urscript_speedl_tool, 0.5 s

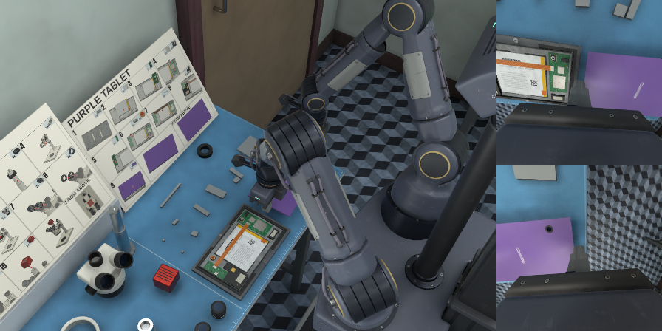R 190 1318 1044, 1 100 1, 51 -2 86, 0. L 73 1318 847, -1 100 -2, 51 2 86, 0. Base. Camera 2161, 1 80 60, 100 -2 0

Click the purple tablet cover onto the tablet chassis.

speedl(in_tool([-0.002, -0.199, -0.020, 0.00, -0.01, 0.04]), a=5) # right
rq_move(255) # right
speedl(in_tool([0.002, -0.199, -0.019, -0.01, -0.01, 0.03]), a=5) # left
rq_move(255) # left
set_base([0.000, 0.000, 0.000])
